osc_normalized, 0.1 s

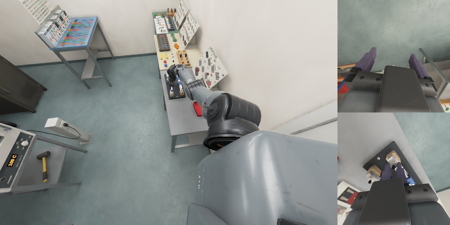R 302 -768 948, 0 0 -100, 100 -8 0, 18. L 579 275 1051, 0 0 -100, 0 -100 0, 94. Base. Head -77 60. Camera 175 -65 1754, 11 -49 -87, -98 -22 0

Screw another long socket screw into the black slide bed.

[0.000, 0.000, 0.000, 0.000, 0.000, 0.000, 1.00, 0.000, 0.000, 0.000, 0.000, 0.000, 0.000, -1.00, 0.000, 0.000, 0.000, 0.000, 0.000]
